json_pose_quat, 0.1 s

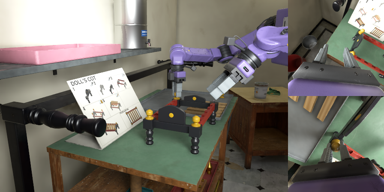R 562 -252 896, 0 0 -100, -31 95 0, 26. L 542 259 1027, 70 -10 -71, -14 -99 0, 50. Base. Camera 793 993 1204, -5 -97 -25, -100 5 -1
{"right": {"position": [0.562, -0.252, 0.896], "rotation": [0.001, 0.159, -0.987, 0.000], "gripper": 0.026}, "left": {"position": [0.542, 0.259, 1.027], "rotation": [0.027, 0.922, -0.063, 0.380], "gripper": 0.050}, "base": [0.000, 0.000, 0.000]}

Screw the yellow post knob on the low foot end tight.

{"right": {"position": [0.561, -0.252, 0.895], "rotation": [0.000, 0.155, -0.988, 0.000], "gripper": 0.000}}
